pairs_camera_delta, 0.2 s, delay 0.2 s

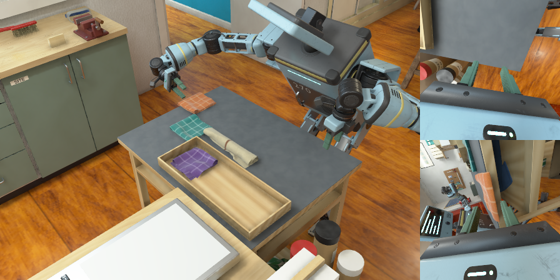R -128 -229 1953, 64 64 -43, -12 63 77, 47. L 409 5 1380, -5 69 72, 76 -44 47, 49. Base. Camera 1890, -6 -79 -62

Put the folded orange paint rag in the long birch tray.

R: position x=+0 y=+13 z=+12 rotation rx=-8.2 ry=+4.7 rz=-5.2 grip=-3 | L: position x=+0 y=+0 z=+0 | base forward=+0 left=+0 turn_left=+0.0
